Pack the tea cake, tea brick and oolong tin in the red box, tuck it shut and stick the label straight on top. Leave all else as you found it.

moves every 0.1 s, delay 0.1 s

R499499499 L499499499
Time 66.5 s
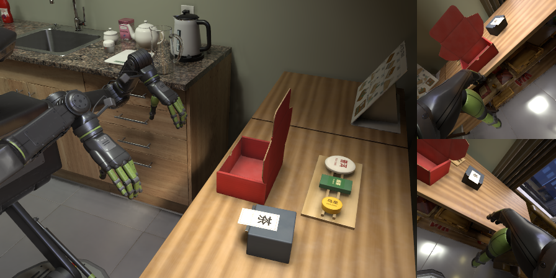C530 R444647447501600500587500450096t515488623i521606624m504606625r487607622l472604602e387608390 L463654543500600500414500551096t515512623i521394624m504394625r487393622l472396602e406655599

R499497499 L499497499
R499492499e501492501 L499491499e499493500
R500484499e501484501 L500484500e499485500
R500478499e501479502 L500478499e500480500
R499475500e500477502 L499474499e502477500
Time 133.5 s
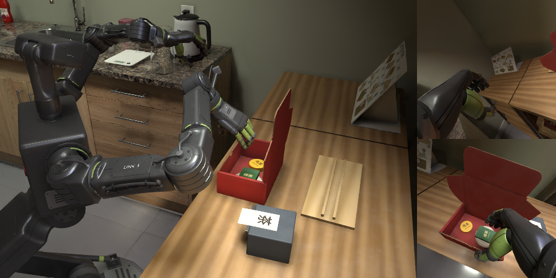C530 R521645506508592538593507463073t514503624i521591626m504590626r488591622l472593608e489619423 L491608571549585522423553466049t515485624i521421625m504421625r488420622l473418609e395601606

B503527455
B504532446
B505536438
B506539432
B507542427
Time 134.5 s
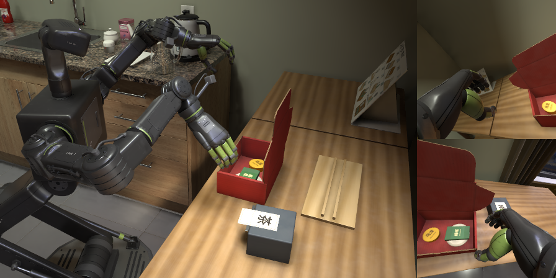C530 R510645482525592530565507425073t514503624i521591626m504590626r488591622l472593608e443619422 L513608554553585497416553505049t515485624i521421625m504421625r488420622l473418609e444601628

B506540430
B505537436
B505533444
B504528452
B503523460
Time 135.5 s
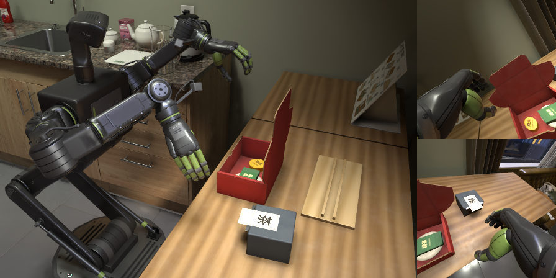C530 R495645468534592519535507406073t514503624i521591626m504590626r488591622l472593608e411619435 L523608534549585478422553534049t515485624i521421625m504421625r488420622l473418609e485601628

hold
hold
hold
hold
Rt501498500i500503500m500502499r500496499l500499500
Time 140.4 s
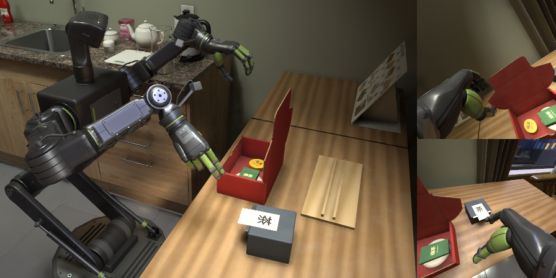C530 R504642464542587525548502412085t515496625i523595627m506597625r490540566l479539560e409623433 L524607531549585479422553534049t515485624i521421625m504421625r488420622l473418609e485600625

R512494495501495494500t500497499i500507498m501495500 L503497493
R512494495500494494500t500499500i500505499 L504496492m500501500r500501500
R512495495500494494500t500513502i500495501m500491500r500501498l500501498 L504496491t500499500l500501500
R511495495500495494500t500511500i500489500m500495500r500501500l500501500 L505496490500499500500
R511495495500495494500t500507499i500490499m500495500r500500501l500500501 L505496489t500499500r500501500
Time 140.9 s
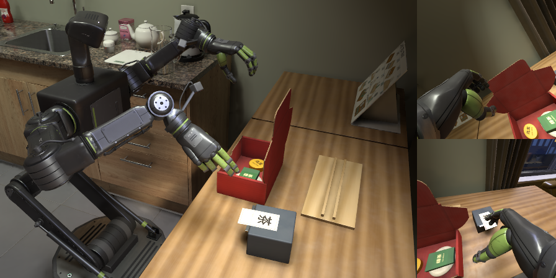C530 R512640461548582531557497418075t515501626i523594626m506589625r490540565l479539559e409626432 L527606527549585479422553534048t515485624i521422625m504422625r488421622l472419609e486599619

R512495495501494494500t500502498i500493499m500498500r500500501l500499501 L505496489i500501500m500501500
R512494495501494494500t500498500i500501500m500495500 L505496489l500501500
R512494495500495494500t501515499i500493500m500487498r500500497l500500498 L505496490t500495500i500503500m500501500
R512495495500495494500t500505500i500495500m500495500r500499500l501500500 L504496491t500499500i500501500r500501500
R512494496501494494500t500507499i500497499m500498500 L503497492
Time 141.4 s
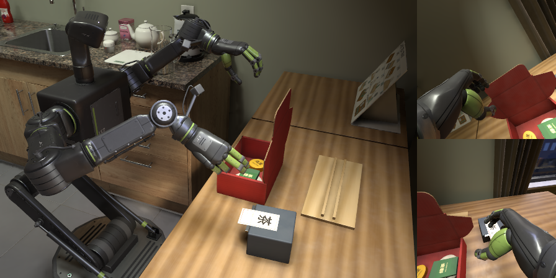C530 R518637458553577537564492424062t515507625i523587626m506582625r490541566l478539559e409628432 L530605521549585479422553533045t515483624i521423625m504423625r488422622l472420609e487598614

R512494496501494494500t499503500i500495500m500499501r500500501l500500501 L503497493
R512494496500495494500t500503500 L503497493
R512494495500495494500t500504500m500495500 L503497494m500501500
R512495495500494494500t500504500i500495500 L503497496500499500500
R512495495501494494500t500504500i500497500 L501497497
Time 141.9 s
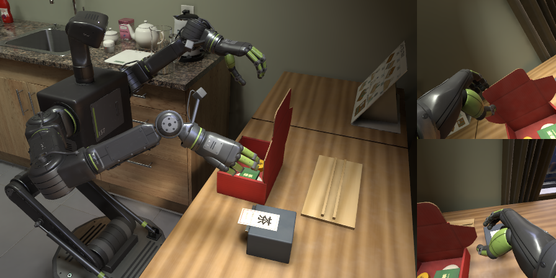C530 R526635456556570543571486431046t515516625i523578625m506576625r490540566l478539560e410631432 L532603516549585479422553533044t515483624i521424625m504423625r488423622l472421609e487598609

R512494495501495494500t501517497i500491499m500492498r500500498l501500498 L501498498e498497497
R512495496500495494500t500504500i500495500m500495500r500500501l501500500 L501498499
R510495497500495495500t500503500i500495500r500500501 L500498499
R507495497500497496500t500503500i500497500m500498500r500500501l500500501
R504497499t500498500i501500500m500501500
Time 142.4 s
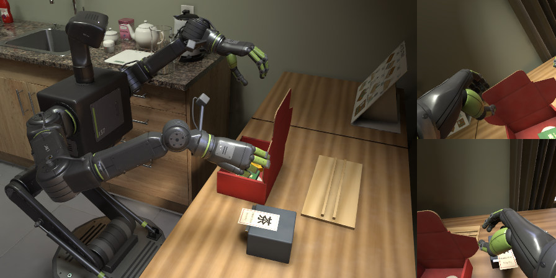C530 R533632453558564551577478439030t515525624i523570625m506569625r490540566l479539559e414634433 L533603514549585480422553533044t515483624i521424625m504424625r488423622l472421609e486597607

R501499501500500499500t500499500i501500500m500500501
Rm500501501
hold
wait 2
R499498502
R499498503
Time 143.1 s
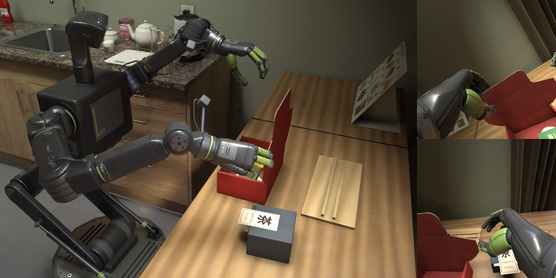C530 R534632453559563551576477440030t515525624i524570625m506569626r490540566l479539560e414635433 L533603514549585480422553533044t515483624i521424625m504424625r488423622l472421609e486597607

hold
hold
R499499501500499500500
hold
L502499500
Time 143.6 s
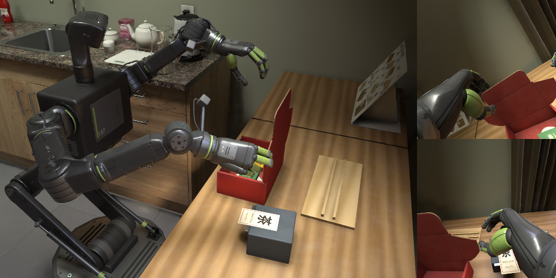C530 R534632453559563551577477440030t515525624i524570625m506569626r490540566l479539560e414635433 L533603514549585480422553533044t515483624i521424625m504424625r488423622l472421609e486597607

L507500497
L516501492
L526502486500500501500
L532505483
L531509484500501501500
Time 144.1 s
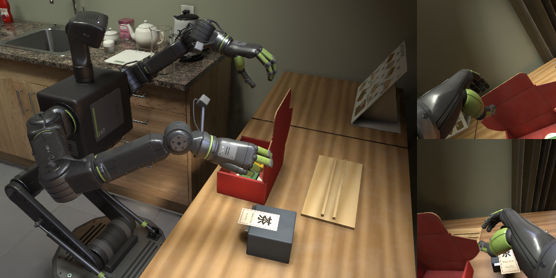C530 R534632453558563551577477440030t515525624i524570625m506569626r490540566l479539560e414635434 L541604510548585480421552533044t515483624i521424625m504424625r488423622l472421609e488599602

L525514488t500497500i500502500m500501500r500501500l500501500e504509483
L516519492t500492499i500504500m500502500
L510522496t500497500i500501500m500501500r500502500l500502500
L507525498t500501500
L507525499i500499500m500501500r500502500l500502500
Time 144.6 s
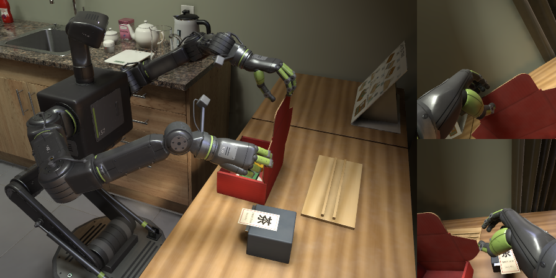C530 R533632453558563551577477440030t515525624i524570625m506569626r490540566l479539560e414635433 L553614504547586480421551534037t515478624i521426625m504425625r488424622l472422609e491606595

L506525499t500502500
L502519500499500496500t500497500i500502500r500503500l500503500
L498510502496499491500t501487498i500507499m500503499e503505510
L495503504494499487500t500496500i500505500m500505500r500504500l500504500
L493501505493500485500t500497500i500502500m500502500r500503500
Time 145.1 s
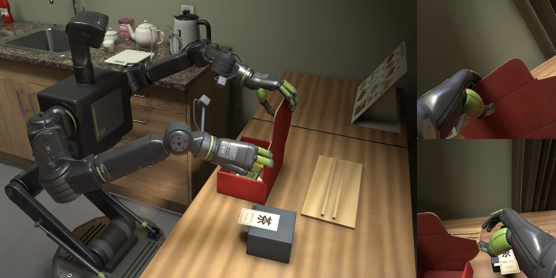C530 R534632453558563551577477440030t515525624i524570625m506569626r490540566l479539560e414635433 L555624503553582478424557532035t515477624i521427625m504426625r488427622l472425609e493610597

L493502505493500484500t500490498i500506499m500504500r500505500l500505500
R500499501 L493502504493500484500t502474491i500514496m500507498l500502500
L493503504493500484500t504464484i499520493m500511496r500504500l500503500
L494503504492500483500t504469486i499515495m500508497e505514504
L494502504492500483500t503475488i499511497m500507498r500505500l501505500
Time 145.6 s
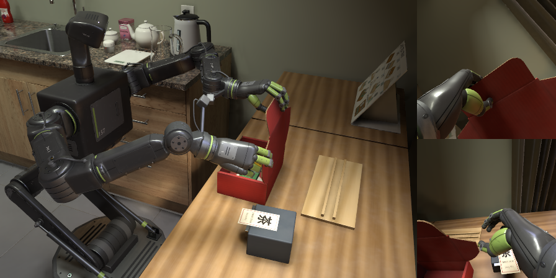C530 R534632453558563551577477440030t515525624i524570625m506569626r490540566l479539560e414635434 L552625504574560469445580524009t516462621i521441622m504436623r488433622l472428609e496616603

L494501504492500483500t503480491i500510498m500505500r500505500l501506500
L495502503492499483500i500511497m500505500r500505500
L496503503492499483500t503479490i500512496m500505499r500505500l500505500
L496503502492500482500t502482493i500510497m500504500r500504500e504518494
L497503502492500482500t501487495i500507498m500502500r500504500e503516492
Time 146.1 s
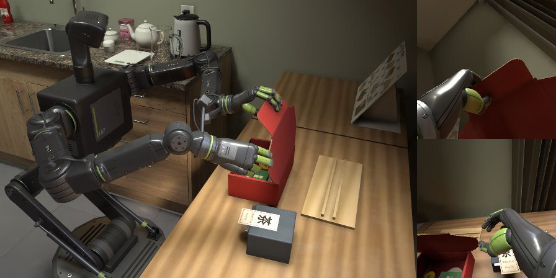C530 R534632453558563551577477440030t515525624i524570625m506569626r490540566l479539560e414635433 L550626505588530463473595512000t516458620i520444622m504443622r488439622l473432609e499625603

L497503502492500483500t500492498i500503500m500500501l500501500
L497503502493500485500t500497499i500501500m500499500l500501500
L497502501494500487500t500501501i500499501m500498501
L498501501496500491500t500503501i500497501m500497501
L499499501498500495500t500503501i500496501m500497501
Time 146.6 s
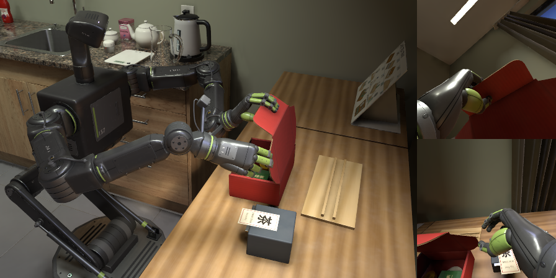C530 R534632453558563551577477440030t515525624i524570625m506569626r490540566l479539560e414635433 L548627506592499461501600500002t515461622i521444623m504443623r488443622l472433609e500633599

L499499501t500502500m500497501
L499499501499500499500l500501500
hold
Lt501496499i500501500
Lt501493499i500503500m500501500
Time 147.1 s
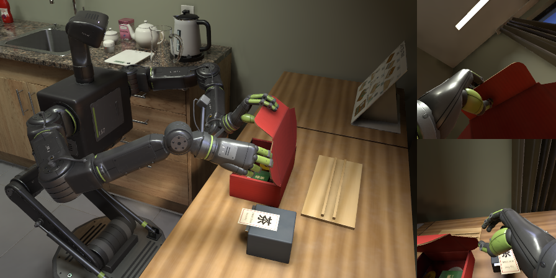C530 R534632453558563551577477440030t515525624i524570625m506569626r490540566l479539560e414634433 L548627506591495460505600498012t515467623i521440624m504439625r488443622l472433609e500634599

L499500501499499498500t502487496i500505498m500503499
L498500502498499496500t502484495i500507498
L498502502496500492500t502484494m500503499e500507490
L498504502494500488500t502484494m500503499l501503500
L498504502494500487500t502483494i500504499
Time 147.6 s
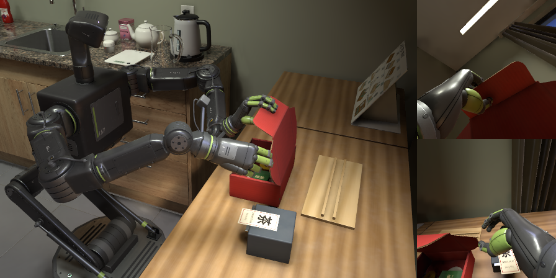C530 R534632453558563551577477440030t515525624i524570625m506569626r490540566l479539560e414635433 L548628506591486461513599495005t515463623i521444623m504442624r488443622l472432609e500635597

L498503502495500489500i500505499r500501500
L498501502496500493500t501486495
Lt501489496i499503499
L500497501500500501500t500496498i500501499l500501500
L501496500502500506500t500501500i500499500r500499500l500499500
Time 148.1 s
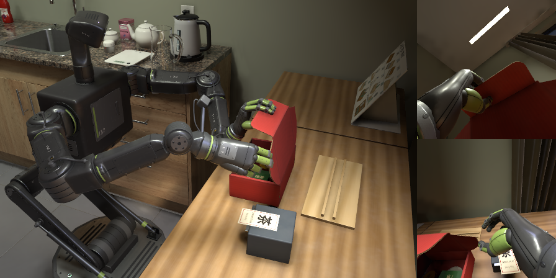C530 R534632453558563551577477440030t515525624i524570625m506569626r490540566l479539560e414635433 L547629506588473462525596490002t515461623i521445624m504444623r488444622l473433609e500640593

L502493500504500510500t500502500i500498500m500498500r500497500l500497500e500487508
L503491500505500513500t500499500i500499500m500499500r500498500l500499500e500484510
L502490501505500514500t500500499i500498500m500497500r500497500l500498500e500486510
L500488502504499512500t500501499i500497500m500496500r500497500l500497500e499485509
L499487503504499511500t500508500i500490501m500492501r500491500l500494500e499487508
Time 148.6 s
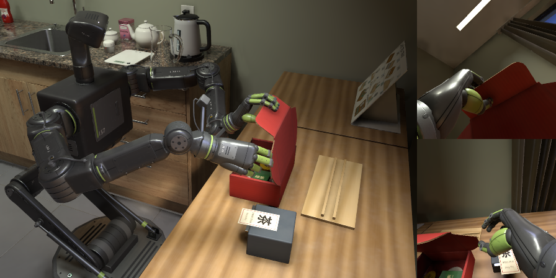C530 R534632453559563551577477440030t515525624i524570625m506569626r490540566l479539560e414634433 L549626506592496461504600498008t515465623i521442624m504442623r488441622l473430610e500634598

L498485503504499510500t500508501i500490502m500494502e498485509
L496485504504499510500t500511501i500486501m500491502r500490500l500495500e498486508
L495486504504499510500t500506501i500492501r500495500l500501500e498487508
L490483508503500509500t500505500i500496500m500493500r500495499l500500499e497484511
L485482514502501509500t500502500i500501500m500497500l500501500
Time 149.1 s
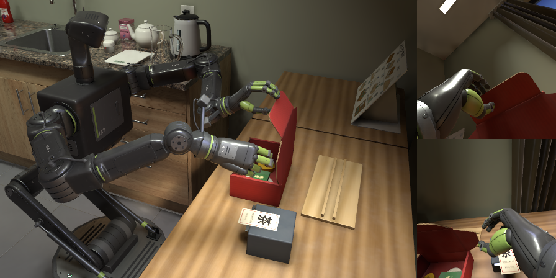C530 R534632453558563551577477440030t515525624i524570625m506569626r490540566l479539560e414635433 L548620507591517463484599506033t515476624i521426625m504431625r488430622l473425610e499626603

L491487519500503511500r500498500
L504495523497505513500
L512500525495506515500i500501500l500501500
L514502525495507516500i500499500r500501500e494500532
L514502525495507516500t500496500i500502500m500501500e493500531
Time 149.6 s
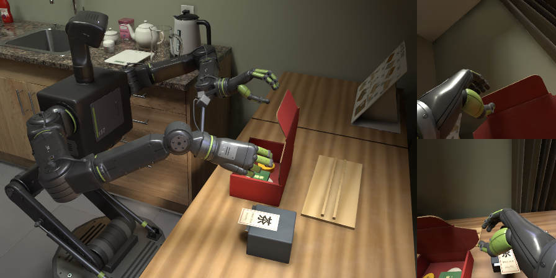C530 R534632453558563551577477440030t515525624i524570625m506569626r490540566l479539560e414635434 L548617519580539453458591504035t515478624i521428625m504428625r488427622l473426609e496622620

L514501524495507516500t500500501i500501500l500501500e492501530
L515501524495507516500t500497500i500502500e492502527
L515503523495507515500t500501500i500499500r500501500e491501526
L517504522495507515500i500501500e492501521
L518505520496506516500t500501500i500499500l500501500
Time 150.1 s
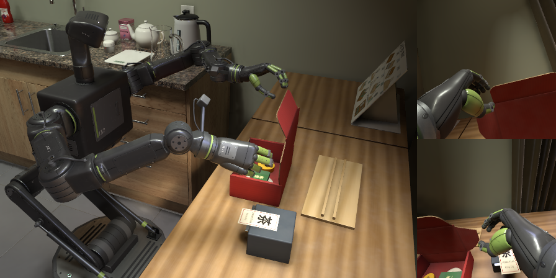C530 R534632453558563551577477440030t515525624i524570625m506569626r490540566l479539560e414635434 L555620530560553441436577503032t515476624i521429625m504429625r488428622l473426609e492622633

L519505518496506516500i500501500m500501500
L521507515495507516500i500501500r500501500
L523509513495507516500t500496500i500502500
L523509512495507516500t500499500i500501500m500501500l500501500
L521508510495506514500t500497500i500502500
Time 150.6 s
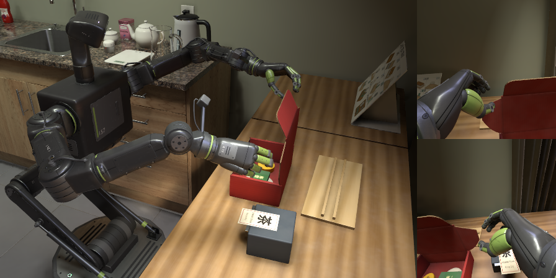C530 R534632453558563551577477440030t515525624i524570625m506569626r490540566l479539560e414635433 L567625539534562430416554507030t515475624i521430625m504430625r488430622l473427609e489621638

L520507509496505513500t500501500i500500501
L515505507497504510500i500499500
L509503504498503506500i500499500
L503502502499502504500
hold
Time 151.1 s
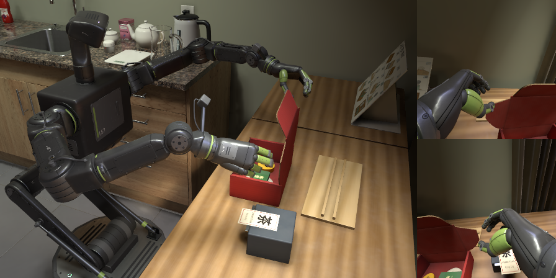C530 R534632453558563551577477440030t515525624i524570625m506569626r490540566l479539560e414635433 L575628542517562424408538511030t515475624i521430625m504431625r488430622l473428609e491620635

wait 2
L499499500
hold
R501500501i499499500m500499500 L499500499t500498500i500502500r500501500l500501500
R506501501 L500501498500500501500t501494499i500504499m500501500
R511503502499498499500t500501500 L502504496500500503500t500498500i500501500r500503500l500502500
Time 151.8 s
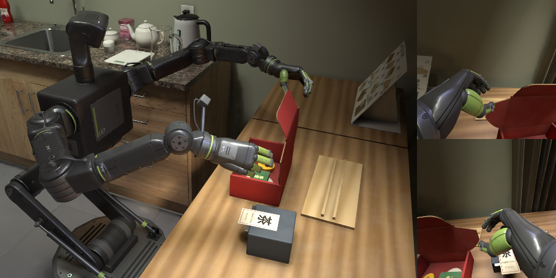C530 R534632453558563551577477440030t515525624i524569625m506569626r490540566l479539560e415635434 L575628542516562423408537511030t515475624i521431625m504431625r488430622l473428609e491621635

R517506503498497498500t500508499i500497500m500496499r500500499l500500499 L503508492499500505500t501490498i500505499m500503499
R521508504498496498500t500502500i500499500m500498500r499500500l501500500 L503511489499501506500t500501500i500499500m500501500r500503500l500503500
R521508505498496498500t501511498i500494499m500493498r500500498l500500499 L501512489500501505500t501490498i500506499m500503500
R518509507499497499500t500499500i500499500m500499500r500500501l500500501 L498512488t499503501i500499501m500499501r500503500l500503500
R512512511499499499500t501510498i500494499m500495498r500500499l500500499 L495511488t501489497i500506499m500503499
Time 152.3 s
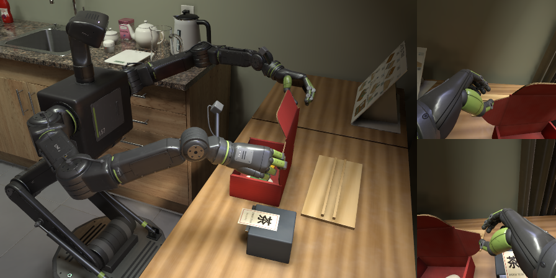C530 R544636455557563553580474446021t515530624i523567625m506566625r490540566l479539559e423637439 L577634538509563423405529512020t516469623i521434625m504433625r488433622l473431609e493623630

R507513514t499497501i500501501m500501501r500500501l500500501 L494510488t499505501i500498500m500501500r500504500l500505500
R504511512t500508498i500496499m500496499r500500499l500500499 L495507491t500497499i500503499m500503499r500501500l500502500
R502507509t500498501i500500501m500501501r500500501l500500501 L496504494t500499500i500502500
R500503504t501508498i499495499m500495499r500501498l500500498 L498501498t500494499
Rt499494502i500501501m500502501r500500501l500500501 Lt499505502i500499501m500501501
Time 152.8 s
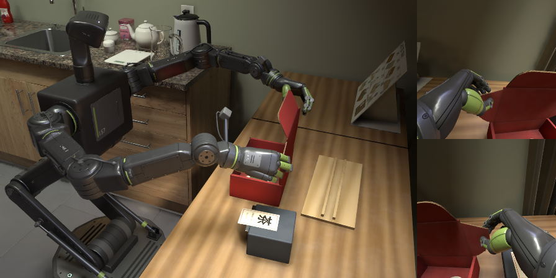C530 R549642461557563553580473447011t516536622i523562625m506562624r490540565l478539559e427639442 L575639532509563423405529512013t516465622i521438624m504436624r488437622l473435609e494623628

Lt500499500i500501500m500501500r500504500l499503500
Rt499493502 Lt499506502i500498501m500501501r499500500l499499500
Rl501500500 L498499500r500499500l500499500
Lr500498500
R498499499
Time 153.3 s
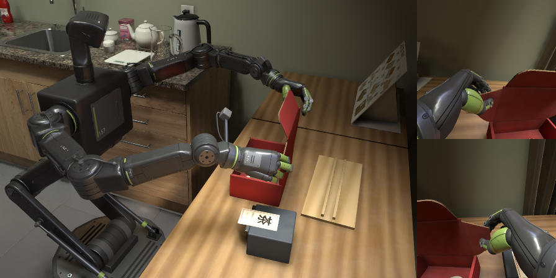C530 R549642461557563553580473447017t515531624i523563626m506563625r490540566l478539560e427639442 L575639532509563423405529512015t515468624i521438625m504437625r487437622l472435609e494623628

R498499498
hold
hold
hold
Rt500506500i500494500m500495500 Lt500494500i500506500m500505500r500505500l500505500
hold
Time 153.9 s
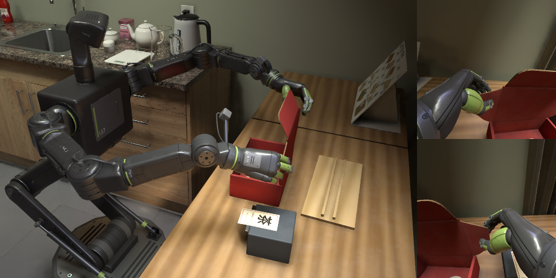C530 R549643461557563553580473447017t515531624i523563626m506563625r490540566l479539559e427639442 L575639532509563423405529512017t515469624i521437626m504437625r488436622l473434609e494623628

Ri500494500 Li500506500m500505500r500505500l500506500
Rt500505500i500493499m500495500 Lt500495500i500506500m500505500r500506500l500506500
Rt500505500i500493499m500495500 Lt500499500i500506500m500505500r500505500l500506500
Ri500499499m500495500 Lt501500500i500506500m500505500r500506500l500506500
Rt500500499m500495500 Lt500497499i500503499m500501499r500507500l500507500
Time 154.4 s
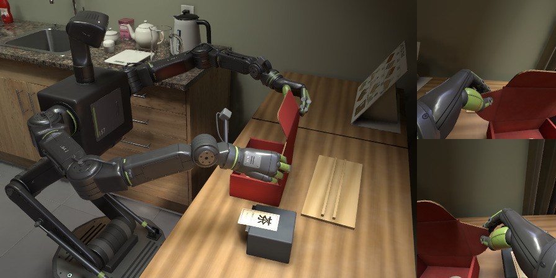C530 R549642461557563553580473447001t515538625i524554626m506555625r490540566l479539559e427639442 L575639532509563423405529512002t515464625i521446626m504446626r488446622l473445610e494623628

Rt500505498i499497499m500499499 Lt501489497i499505498m500501499
Rt501511496i499493498m499497497r500501498l500500498 Lt502482494i499507496m500502498
Rt502518494i498490497m499494496r500500497l500500497 Lt502480492i499508496r500503498
Rt502518493m499493496l501500497 Lt502481493r501504498
Rt502517494i498490497r500500497l501501497 Li499510496m500503499l501502499
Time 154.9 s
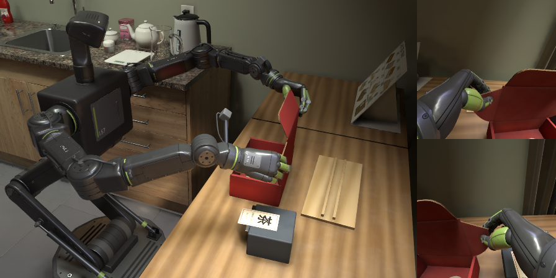C530 R549643461557563553580473447000t515541624i524555626m506554625r490540564l479539557e427639442 L575639532509563423405529512000t515461624i521447625m504447624r487450622l472449610e494623628

Ri498489496r500500497 Lt501483494
Rt502516494l500500498
Rr500500497l500500498
hold
Rr500501497l500501498
R499498501 L499498500
L499498499
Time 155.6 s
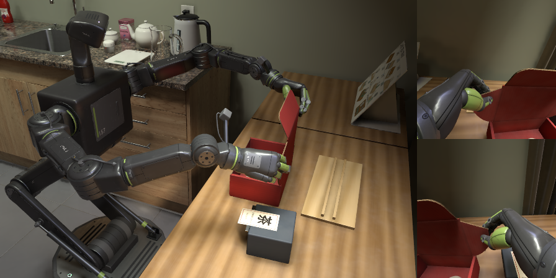C530 R549643461557563553580473447000t515541624i525554626m506554625r490540559l479540553e427639442 L575639532509563423405529512000t515461624i520447625m504448624r488450622l472450609e494623628

R498498501m500493497r499501498l500501499
R498498501
hold
hold
R498498502500501500500i497489495m499494497r500502499l500501499 L498498500500497501500
R497499503501504500500 L497499500500495501500
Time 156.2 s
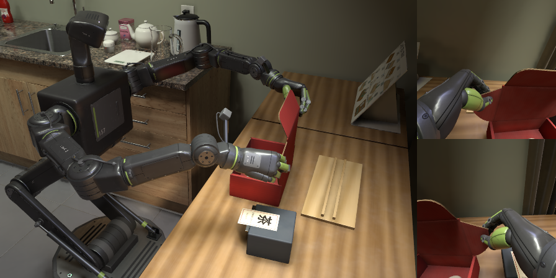C530 R548643461557563553580473447000t515541624i525554626m507554625r490542557l478541552e427639442 L575639532509563423405529512000t515461624i520447625m504448624r488450622l472450609e494623628

R495499504501508500500 L494499499500491501500
R493499505501511501500 L492499499500487502500e497489499
R492500507501514501500e497493498 L492499499500484502500
R492500508502517501500 L492499499500482502500t500483493i500509497
R492500509502518501500 L492499498500481502500
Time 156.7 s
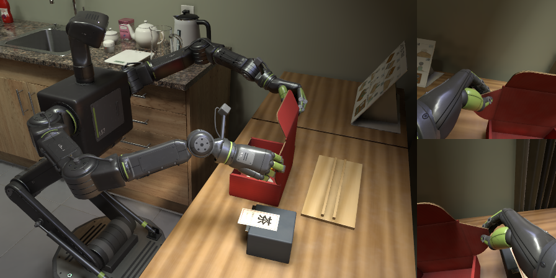C530 R546643462564563544570475433000t515541624i525554625m506554625r490543556l478542551e425637440 L573639532522564426404526494000t515461624i520448625m504448624r488450622l472449609e493618628

R492500510502517500500 L492499498499481502500
R492500510503517500500 L491499497499482503500
R493500510505517501500t503515495m500492496 L491499497498482505500
R493500511506517500500 L491499496497482507500e502490478
R493500513507516499500 L491499496497483508500e501489477
